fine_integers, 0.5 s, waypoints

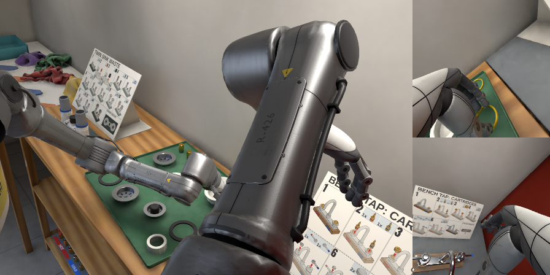R 668 -141 489, 0 0 -100, 100 0 0, 104, tips 9 -10 133, 25 112 135, 7 113 135, -11 113 131. L 660 306 41, 1 1 -100, -88 -48 -1, 28, tips 14 -25 134, 26 -67 136, 7 -72 136, -11 -45 62. Base. Camera 432 -558 843, 14 85 -51, 99 -14 5
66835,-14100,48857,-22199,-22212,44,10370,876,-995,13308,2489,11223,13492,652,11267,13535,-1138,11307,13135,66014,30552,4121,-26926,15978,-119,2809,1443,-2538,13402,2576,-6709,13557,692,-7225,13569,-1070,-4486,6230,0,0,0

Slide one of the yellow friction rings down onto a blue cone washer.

66782,-14136,48888,-22206,-22217,23,10370,877,-993,13308,2491,11221,13493,655,11266,13535,-1140,11305,13136,64436,37571,11243,-27868,14367,-89,1352,1539,-3605,13189,2477,-6272,13390,682,-6749,13378,-1070,-4550,6103,1,-2,-4
